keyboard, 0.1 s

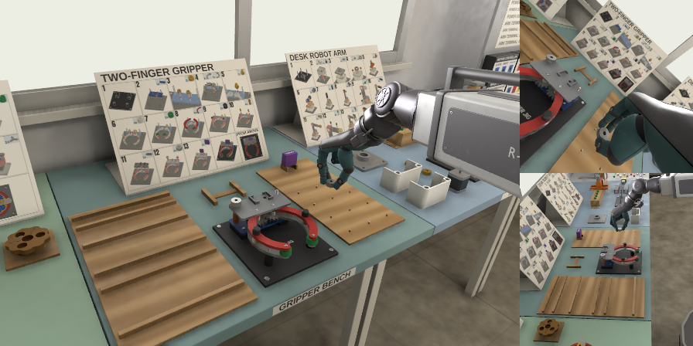R 175 414 741, 0 100 0, -65 0 76, 15, tips 15 32 122, 24 61 122, 6 63 123, -8 28 66, -17 31 57. Base. Camera 510, 2 48 88, 100 -5 0

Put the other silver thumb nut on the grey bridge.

> a23 r4 s1 x14
